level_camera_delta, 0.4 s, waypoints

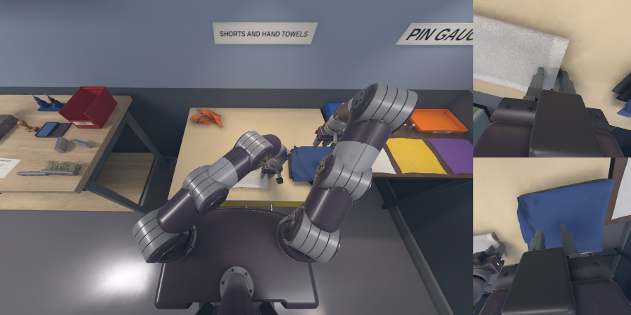R 413 632 470, 5 99 10, 100 -5 1, 34. L 159 784 372, -14 99 0, 99 14 0, 34. Base. Head 0 58. Camera 1606, 0 85 53, 100 0 0

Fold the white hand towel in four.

R500500500 L500511500500500500500 B500500500
